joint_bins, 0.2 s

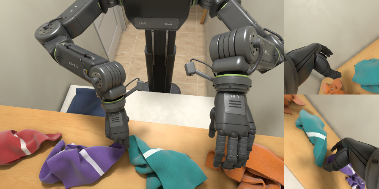R joints 91 26 -82 88 58 -70 51, 629 -36 480, 10 2 -100, 96 26 10, 32, tips 13 9 105, 13 69 106, 5 37 62, -8 34 55, -18 33 50. L joints 77 36 -46 100 32 -81 43, 657 182 621, 50 0 -87, -87 0 -50, 62, tips 12 -2 104, 17 -77 106, 4 -77 105, -10 -77 102, -23 -78 91. Torso joints 935. Base. Camera 733 73 977, -45 -15 -88, -15 98 -9

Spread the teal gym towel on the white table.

126 127 127 127 129 128 128 99 128 128 128 128 128 128 128 128 128 128 128 128 128 128 128 128 128 128 128 128 128 128 195 128 128 128 128 128 128 128 128 128 128 128 128 128 128 128 128 128 128 128
